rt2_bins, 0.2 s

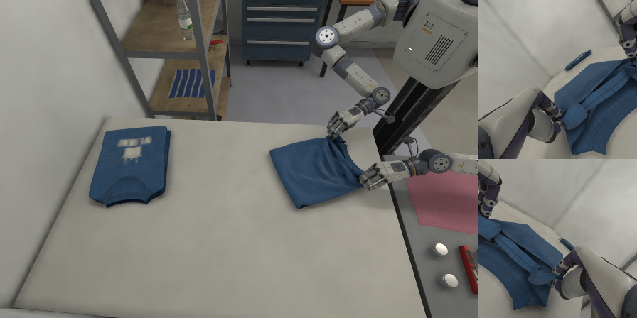R 517 49 850, 53 1 -85, 85 2 53, 0, tips 13 37 124, 22 50 125, 5 52 126, -13 47 122, -28 49 110. L 555 262 851, 50 -17 -85, -80 28 -53, 0, tips 15 -35 123, 21 -48 125, 5 -46 125, -13 -47 121, -28 -49 109. Base. Camera 1131 430 1641, -22 -49 -84, -89 45 -2

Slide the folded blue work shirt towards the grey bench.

0 126 129 126 128 128 128 254 128 128 128 128 128 128 128 128 128 128 128 128 128 128 128 126 128 126 127 128 128 255 128 128 128 128 128 128 128 128 128 128 128 128 128 128 128 128 128 128
